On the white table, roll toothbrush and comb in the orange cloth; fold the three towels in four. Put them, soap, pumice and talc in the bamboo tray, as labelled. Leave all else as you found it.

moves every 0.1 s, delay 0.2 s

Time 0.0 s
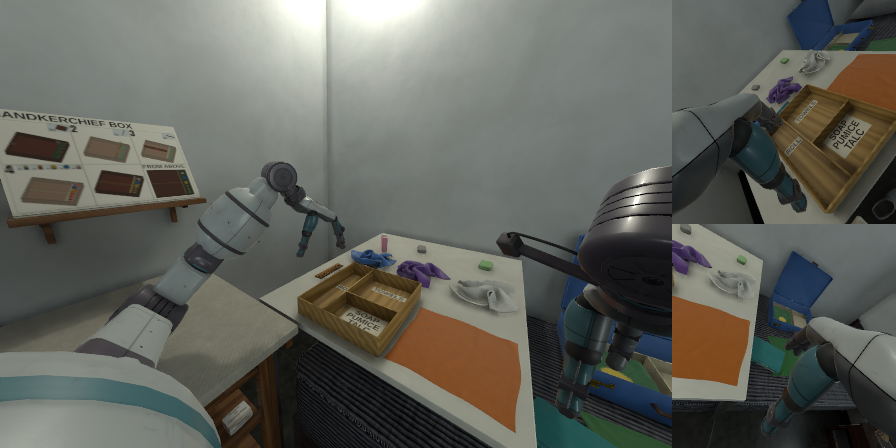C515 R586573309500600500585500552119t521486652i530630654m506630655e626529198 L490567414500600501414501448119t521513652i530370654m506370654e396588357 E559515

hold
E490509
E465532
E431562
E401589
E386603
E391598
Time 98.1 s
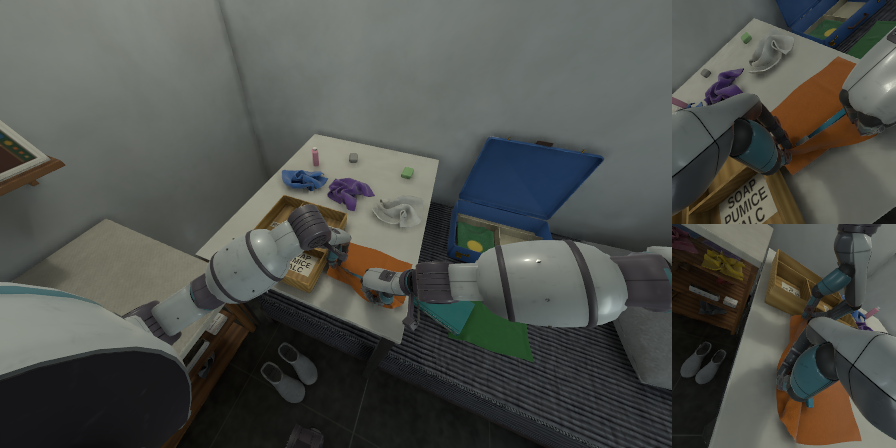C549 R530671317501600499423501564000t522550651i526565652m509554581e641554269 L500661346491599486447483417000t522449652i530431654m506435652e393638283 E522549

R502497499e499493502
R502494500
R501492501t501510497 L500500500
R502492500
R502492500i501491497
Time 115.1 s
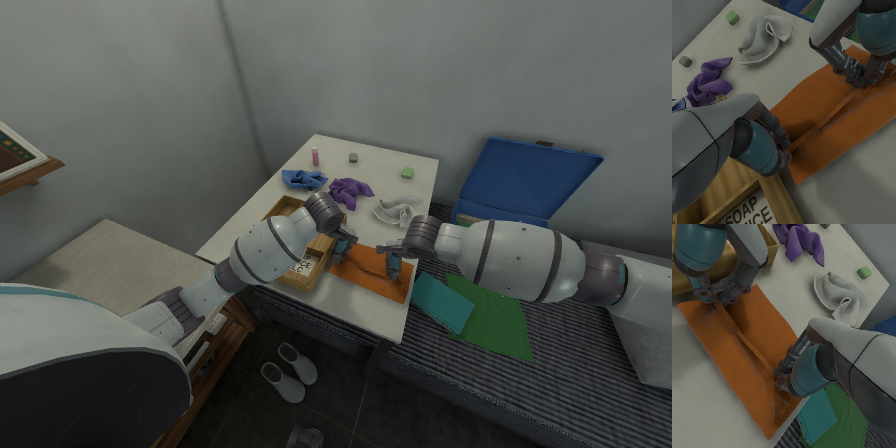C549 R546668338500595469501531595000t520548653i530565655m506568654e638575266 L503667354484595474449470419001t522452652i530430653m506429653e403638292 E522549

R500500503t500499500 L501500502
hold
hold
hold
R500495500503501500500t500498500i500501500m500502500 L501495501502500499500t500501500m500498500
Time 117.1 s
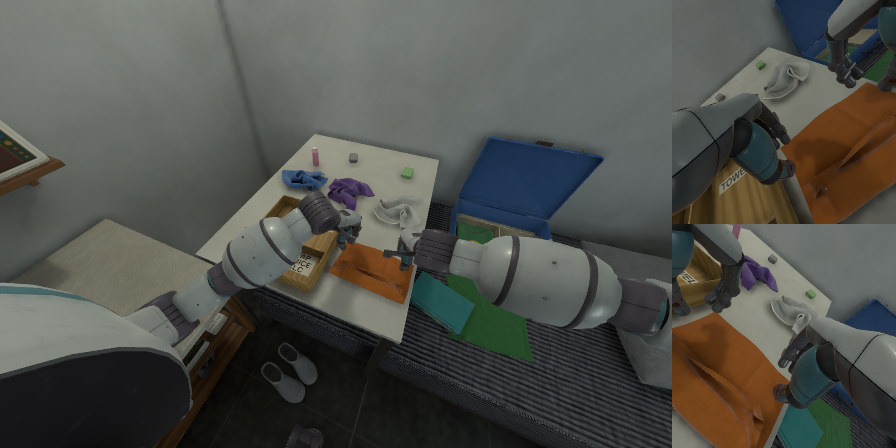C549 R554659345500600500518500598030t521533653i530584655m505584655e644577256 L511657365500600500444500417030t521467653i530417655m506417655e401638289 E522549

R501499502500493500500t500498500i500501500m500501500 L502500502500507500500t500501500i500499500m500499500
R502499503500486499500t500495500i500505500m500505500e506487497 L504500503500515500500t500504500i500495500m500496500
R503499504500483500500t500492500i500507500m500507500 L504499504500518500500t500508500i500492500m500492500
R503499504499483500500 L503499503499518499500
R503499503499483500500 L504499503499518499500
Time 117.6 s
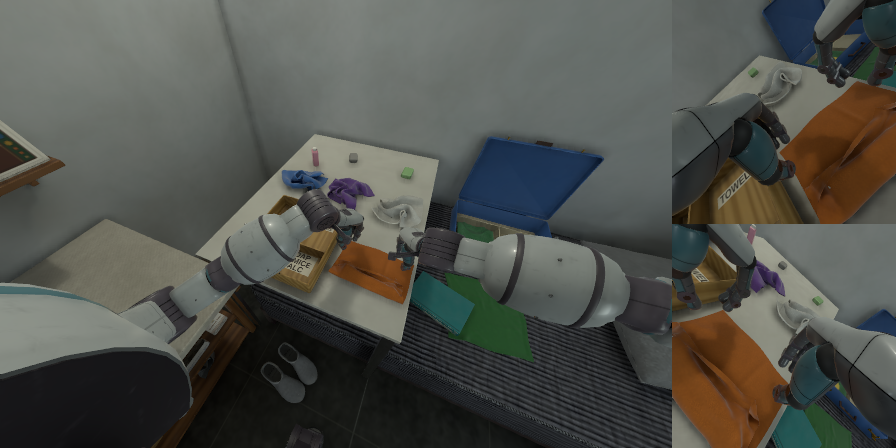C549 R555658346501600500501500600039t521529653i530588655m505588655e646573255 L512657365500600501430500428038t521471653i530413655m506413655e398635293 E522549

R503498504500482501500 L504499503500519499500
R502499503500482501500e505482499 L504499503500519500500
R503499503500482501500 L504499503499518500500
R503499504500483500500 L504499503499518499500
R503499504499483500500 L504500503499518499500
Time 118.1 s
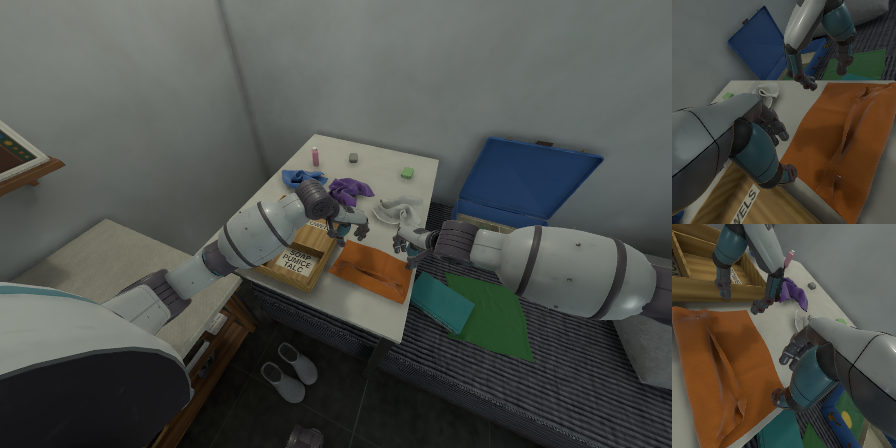C549 R556658348501600500469500595045t521525653i530591655m505591655e649565254 L514657367500600501411500455046t521475653i530409655m506409655e396628301 E522549

R502499504499483501500 L504499503500518500500
R502498504499482501500 L504499503500518500500
R503499503499482500500e496472513 L504499503499518500500
R502499504500483500500 L504500503499518500500
R501501504500483501500e492475516 L504501503499518499500
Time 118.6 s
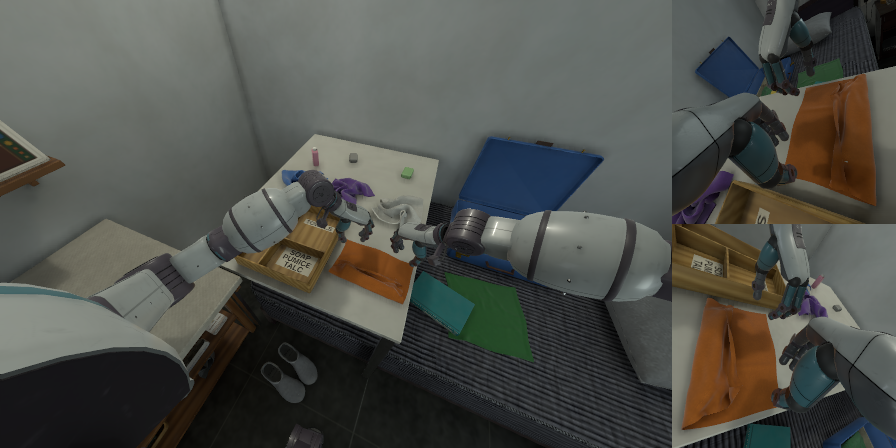C549 R557658350501600500440501580046t521525653i530591655m505591655e648553259 L516656368500600501401500487046t521475653i530409655m506409655e398623308 E522549

R502504503499483500500e491481516 L504504502499518500500
R501505504499484500500e493494511 L505505503500518500500
R501507503499484500500e496510505 L504507503500518500500
R500509502500484500500e498520501 L504509502500517500500
R500509501500486501500e498523500 L504510501500515500500
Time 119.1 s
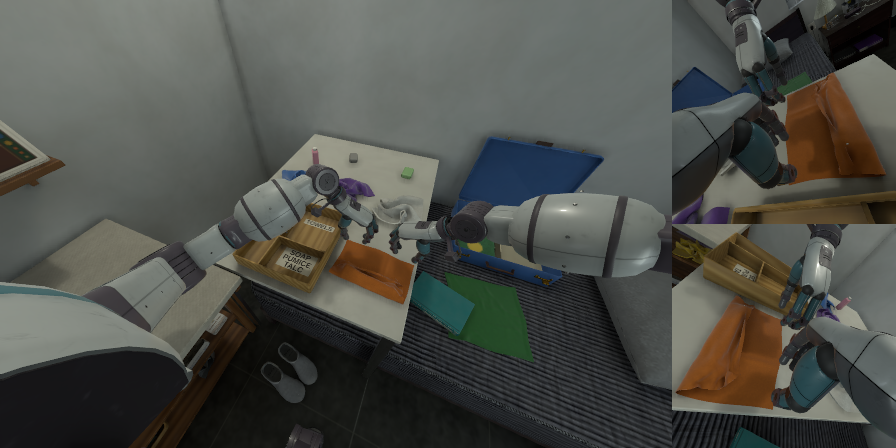C549 R558660351501600500419501559046t521525653i530591655m505591655e645548264 L519658370501600500402501521046t521475653i530409655m506409655e404621315 E522549

R500511501500490501500 L503510501500511500500
R500512501500494500500 L502512501500507501500
R500514500500497499500 L501513501
R500513500 L500512500
R500508500 L499508500
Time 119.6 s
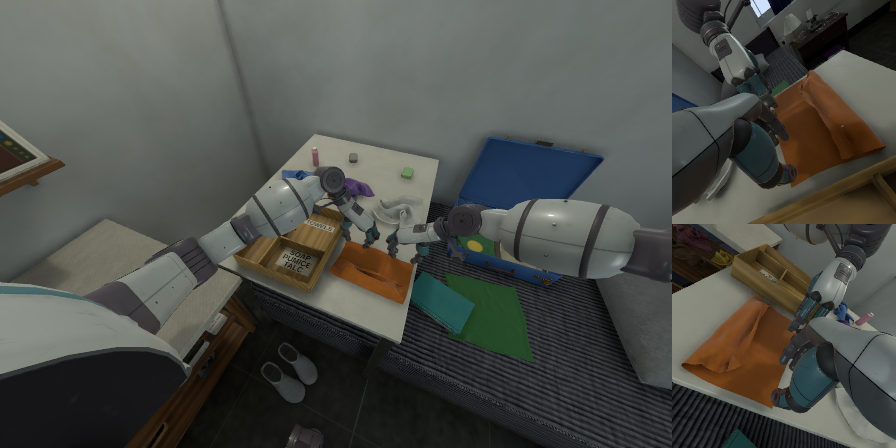C549 R558665352501600500411501545046t521525653i530591655m505591655e644556265 L520664370500600501408500538046t521475653i530409655m506409655e409621317 E522549

L500503500
R500499500500500500500
hold
R500501500
R500504500 L500504500
R500506500 L500507500
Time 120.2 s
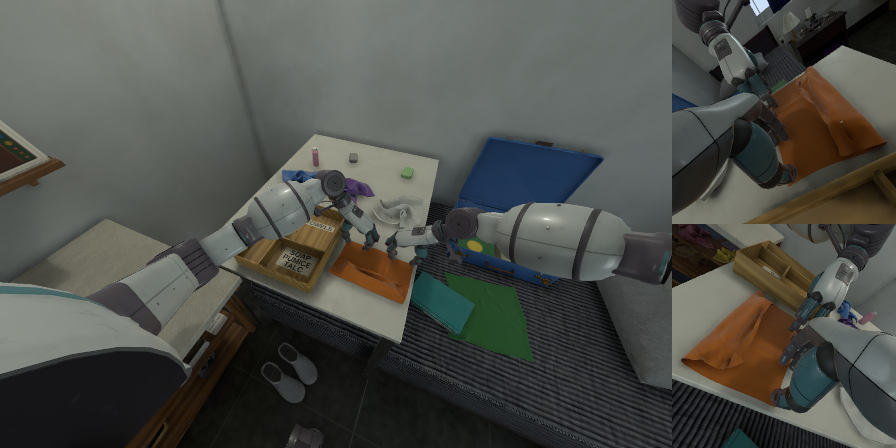C549 R558668352501600500410501544046t521525653i530591655m505591655e643559265 L520667370500600501407500538046t521475653i530409655m506409655e410622317 E522549

R500505500 L500506500
hold
hold
hold
R500501500 L500501499
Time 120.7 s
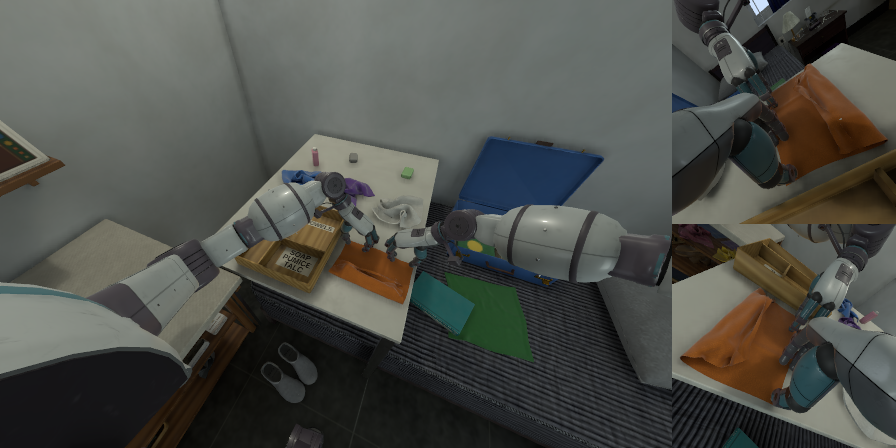C549 R558670352501600500410501544046t521525653i530591655m505591655e643560265 L520668370500600501407500538046t521475653i530409655m506409655e410622316 E522549

R500502500 L500502500
hold
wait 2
R500501500 L500502500i500499499
R500502500
L500502500i499499499
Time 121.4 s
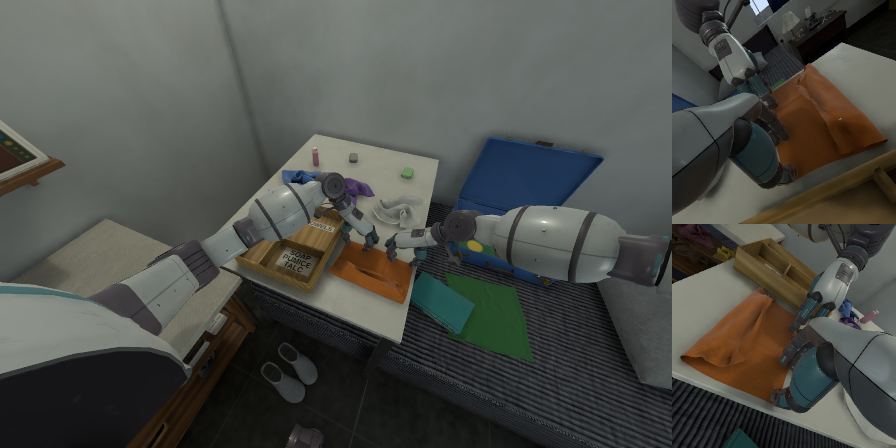C549 R558670352501600500410501544046t521525653i530591655m505591655e643560265 L520669370500600501407500538046t521475653i530409655m506409655e410623316 E522549

hold
Li500500501
Ri499501500
hold
R501502500 L499503500
L499504500
hold
R500503501 L500504500i500501500
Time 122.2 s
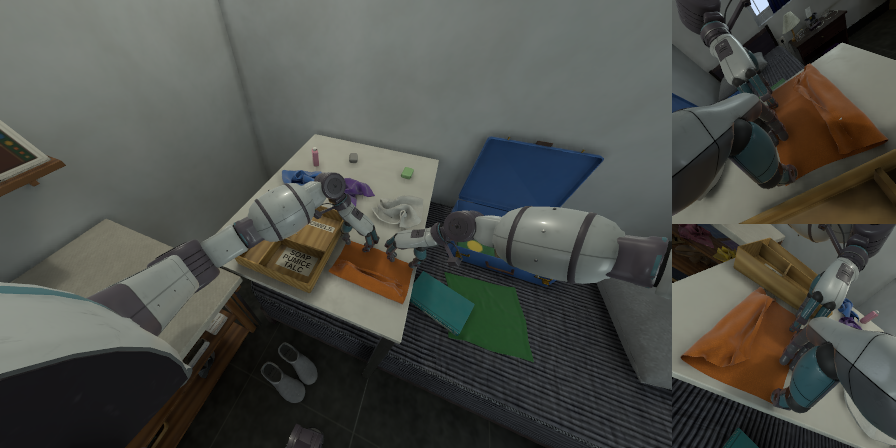C549 R558671352501600500410501544046t521525653i529591654m505591655e643561265 L520669371501600501407500538046t521475653i530408655m506409654e410623316 E522549

Rm500501500
Ri501501501
hold
R501503500m501501500
R501505500 Lt500499500i501501499
Ri500502500m500499500
Rm500499500
Li500499500
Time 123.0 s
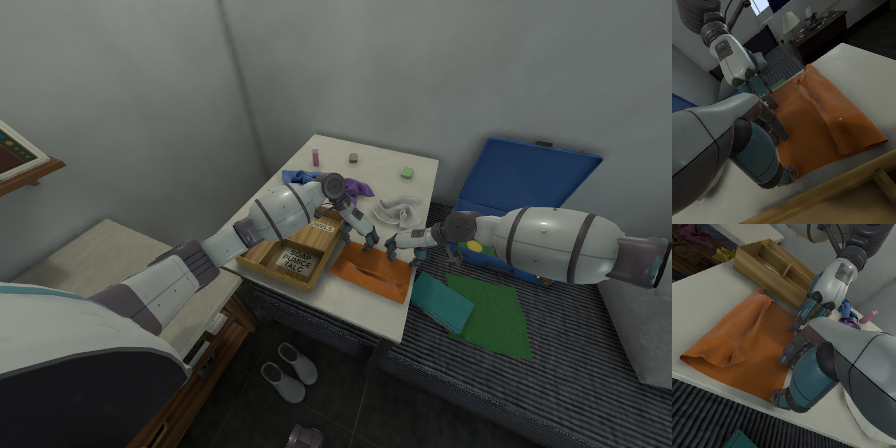C549 R558671352500600500411500545046t521525653i530590655m506592654e643562265 L520669371500600501407500538046t521475653i530410654m506409654e410623316 E522549

hold
Rt500502500i500499500m500498500 Lt500498500i499500501m500501500
R499504500t500505500i500496500m500495500 L501504500t500495500i499503501m500505500
R498504501 L502504499
Rt500505500i500496500m500495500e497497505 Lt500495500i500505500m500505500
R499504501t500504500i500496500m500495500 L502504500t500495500i500505500m500505500
R498504501t500504500i500496500m500495500 L503504500i500506500m500505500
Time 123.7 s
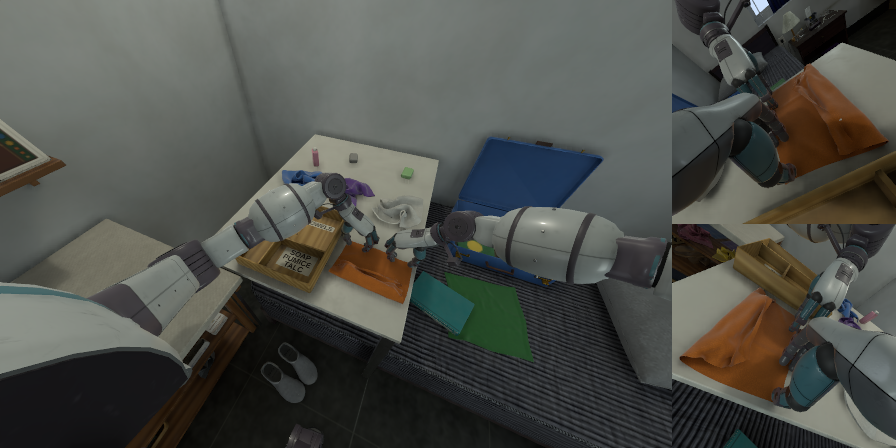C549 R557671353500600500411500545040t521528653i530588654m506587654e643561266 L521669370500600501407500538040t521473653i530412655m506413654e411623316 E522549

R498504502t500504500i500496500m500495500 L503504499t500495500i500506500m500505500
R498504502t500505500i500496500m500495500 L502504499t500494500i500506500m500505500
R498504502t500505500i500496500m500495500 L502504500i500506500m500505500
R498504501t500506500i500496500m500495500 L502504500t500495499i500507499m500505500
R498504501t500506500i500495500m500495500 L502504500t500494499i500507499m500505500
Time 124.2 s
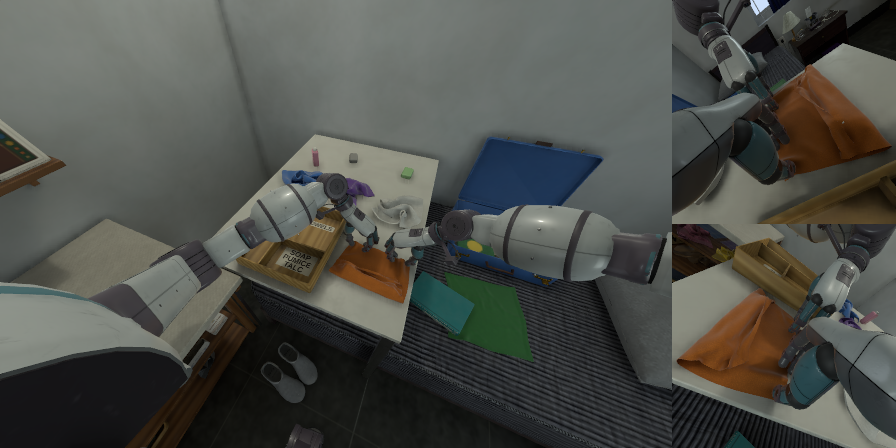C549 R556671353501600500410501545029t521532654i530584654m506579655e641561267 L522669370500600501407500538026t521467654i530418655m506421654e411623317 E522549

R498504502t500507500i500495500m500495500 L502504499t500495500i500507500m500505500
R498504502t501507499i500495500m500495500 L502504499i500506500m500505500
R498504502t500508499i500494500m500495500 L502504500t500497500i500506499m500505500
R498504501t500507499i500494500m500495500 L502504500t500495500i500508499m500505500
R498504501t500505500i500495500m500495500 L502504500t500495500m500505500
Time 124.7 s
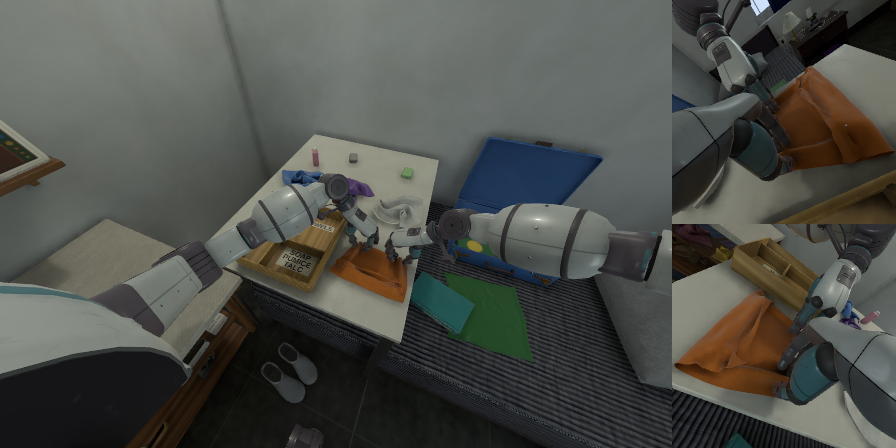C549 R555671354501600500410501545015t521539654i530578655m506571655e641561269 L523669369501600500407500538013t521460653i530425655m506428654e412624317 E522549

R498504501t500504500i500494500m500495500 L502504499t500495500m500505500
R498504501t500504500i500494500m500495500 L501504499t500495500i500507499m500505500
R499504501t500505500i500494500m500495500 L501504500t500495500i500507500m500505500
Ri500493499 L502504500t500494500i500506500m500504500
Rt500505500i500492499 Lt500493500i500507499
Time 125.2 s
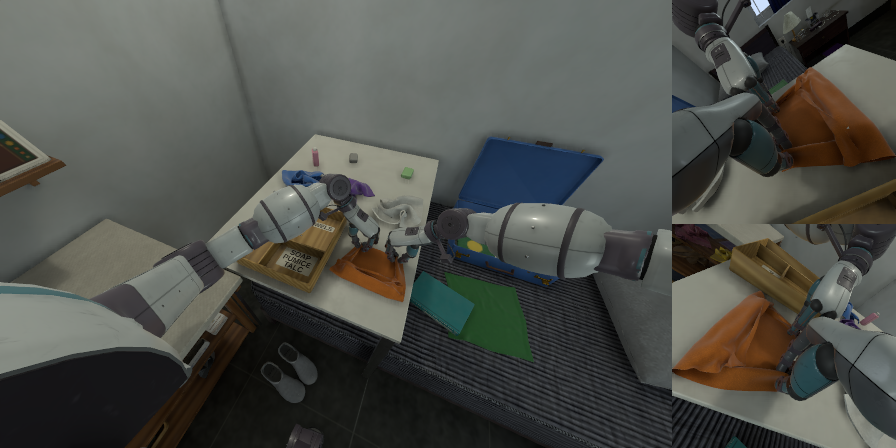C549 R553671354500600500411500545000t521547653i530570655m506564655e640561269 L524669369500600501407500538001t521455654i530432655m506436655e413624317 E522549

Rt500505500i500497499 Lt500493499
Rt500506499 Lt500492498i500507498m500503499
Rt500506498i500494498m500498499 Lt501483494i499513495m501506497
Rt501514495i499487496m500495497 Lt503474490i499518493m501508496
Rt502522491i499481493m500492496 Lt503471489i498520492m501509496
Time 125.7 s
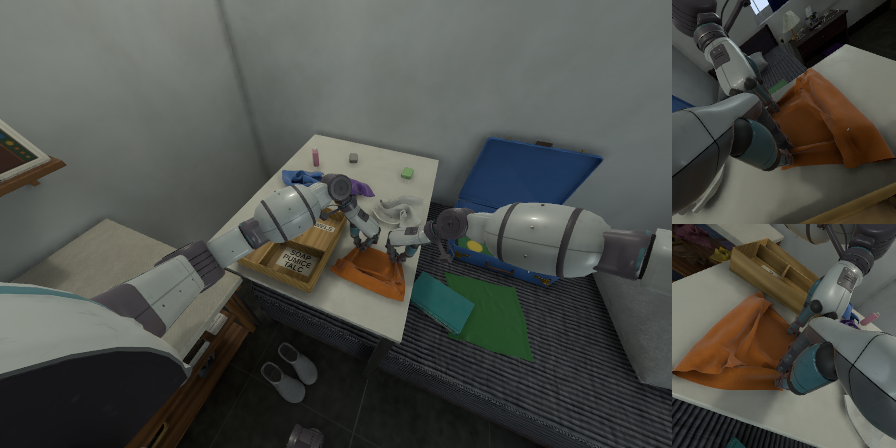C549 R553671355501600500411501545000t521550654i530568655m506561655e640561269 L525669369500600501407499538000t521453655i530435656m505439655e413624317 E522549

Rt503525490i499480492
Rm501495497 Lm501508495
hold
L500504501
Ri496482493
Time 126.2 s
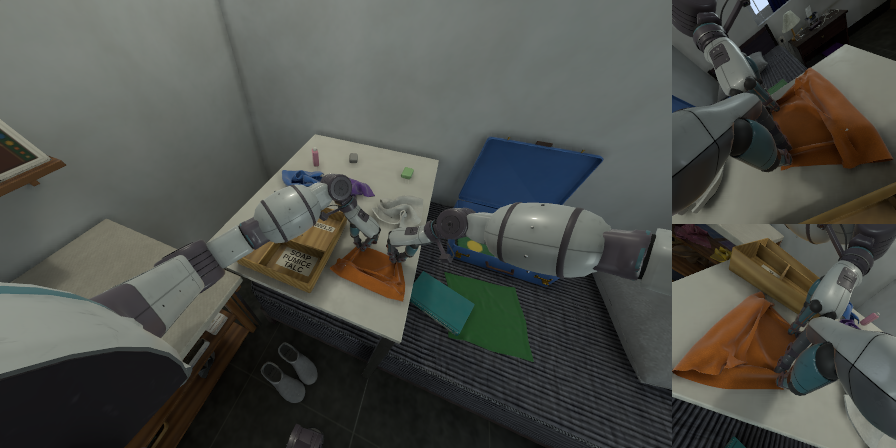C549 R553671355501600500411501545000t521551653i533565655m506557653e640561269 L525669369500600501407499538000t520452654i527436655m506440655e413624317 E522549

hold
R500502499 L500502500
R500498499500499500500 L499498500
R499494499500498500500t503525490i497482492 L499494499
R499491498500498500500 L499491498
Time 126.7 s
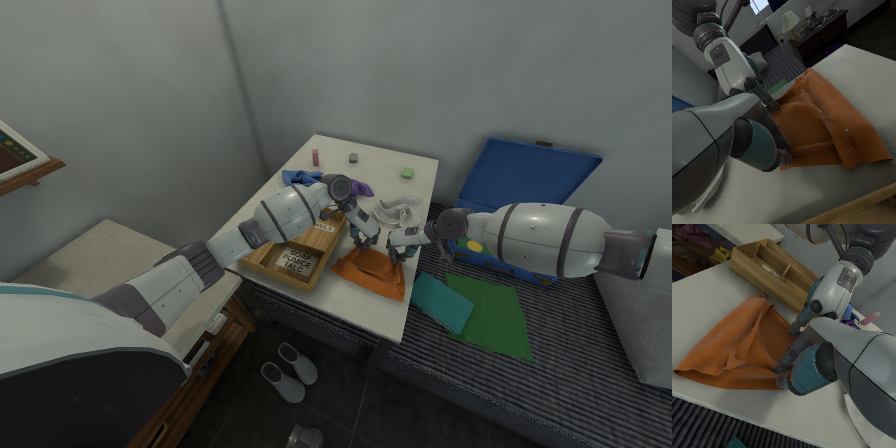C549 R553670354501600500410501544000t521551653i532565656m507557653e640561268 L524669368500600501407499538000t520452654i527436655m506439655e413623316 E522549

R498490497501498500500e502492499 L499490497500500499500
R499491497502498500500 L498491497501500499500
R499492496503498499500 L498492496502500499500
R498493495503499498500 L497493495504500498500
R498492495504499498500 L497493495505500498500
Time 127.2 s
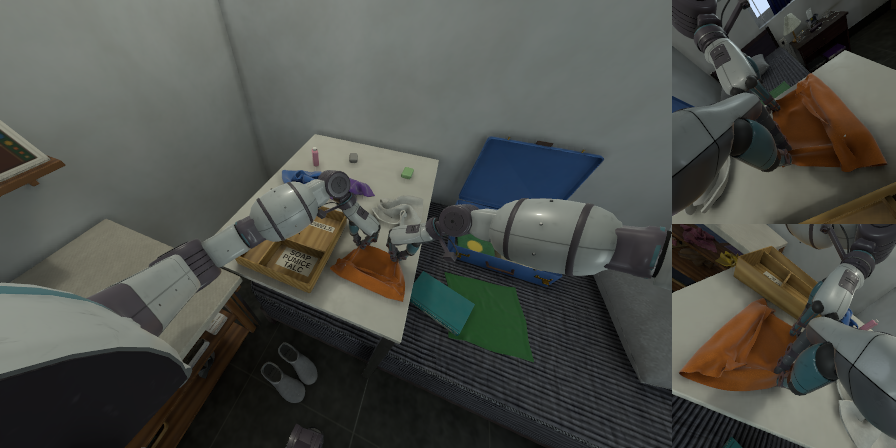C549 R553666353501600502409500541000t521551653i532565656m507557653e641558268 L524664367501600502407500538000t520452654i527436655m506439655e411623316 E522549

R497491495505498498500 L497492494505500498500
R498493494505498498500 L497492494504500498500
R498492495505499498500 L497492495505500498500
R498495495503499498500e501487500 L497494496504500498500
Re500492501
